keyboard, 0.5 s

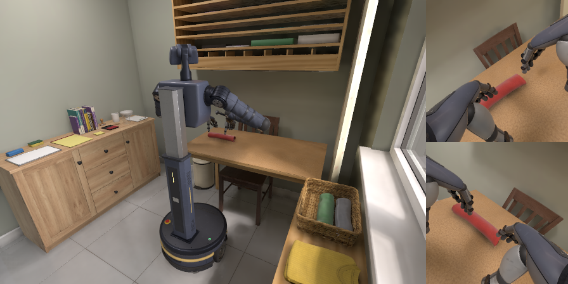R 98 603 1683, -17 98 13, 34 -6 94, 88, tips 14 -5 124, 21 98 126, 4 98 125, -12 99 122, -28 99 105. L -21 602 1752, 19 98 -8, -64 6 -77, 88, tips 15 5 125, 21 -98 125, 4 -99 126, -13 -98 122, -27 -95 107. Base. Camera 788, -1 39 92, 100 3 0

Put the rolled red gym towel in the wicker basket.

R> d7 f13 w51 k1 x1 L> d7 f14 w53
